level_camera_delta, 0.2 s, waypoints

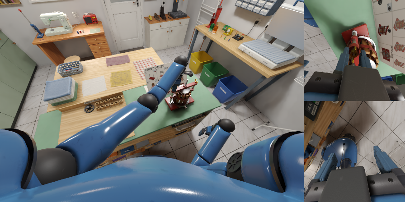R 402 754 195, 0 100 0, 94 0 -35, 94. L 167 582 507, 0 100 0, 14 0 99, 28. Base. Camera 1672, 0 83 56, 100 0 0

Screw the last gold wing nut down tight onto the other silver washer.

R500500500501499500500 L500500499500501500472 B501500500
